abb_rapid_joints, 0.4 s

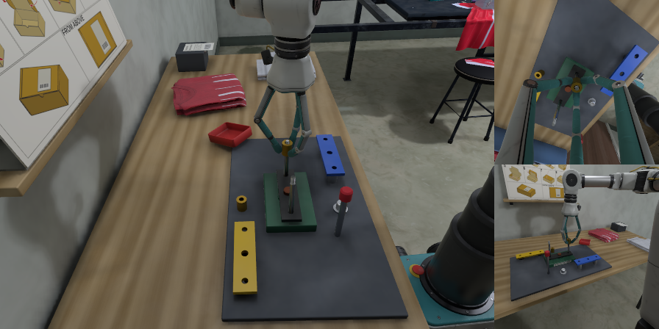R joints 96 35 -95 97 -89 86 67, 512 -71 123, 0 1 -100, -100 9 0, 17, tips 0 -16 199, 13 8 199, -12 7 199. Torso joints 317. Camera 625 473 542, -4 -77 -64, -100 8 -4
MoveAbsJ [96.1,35.3,-94.9,97.4,-88.6,86.1,67.1], vmax, fine, tool0;
g_MoveTo 17.1;
Set_thumb [0.0,-15.7,198.6];
Set_index [13.1,7.7,199.1];
Set_middle [-12.4,6.5,199.0];
Set_torso [317.2];

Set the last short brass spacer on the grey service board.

MoveAbsJ [103.4,34.7,-92.4,90.0,-82.1,93.1,60.4], vmax, fine, tool0;
g_MoveTo 1.7;
Set_thumb [0.0,-9.7,196.6];
Set_index [4.6,2.2,195.6];
Set_middle [-3.0,2.6,195.5];
Set_torso [314.6];
